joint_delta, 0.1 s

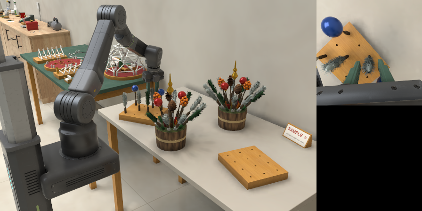R joints -32 54 64 9 56 -56, 617 308 136, 2 17 -98, 99 -12 0, 39. Torso joints 467. Base. Camera -312 -1103 756, 52 76 -39, 82 -57 -3

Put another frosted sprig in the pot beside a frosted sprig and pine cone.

R500508505501484501485 B500500500
